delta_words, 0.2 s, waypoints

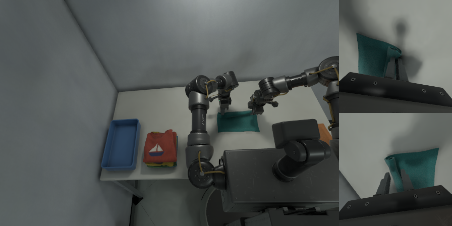R 371 1008 643, -1 98 21, -4 21 -98, 29. L 200 1047 671, -1 97 -23, 3 23 97, 6. Base. Camera 1074, -12 83 55, 99 14 0

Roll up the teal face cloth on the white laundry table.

R right 1 down 1 away 10 tipnear 8 L away 1 open 1 B500500500
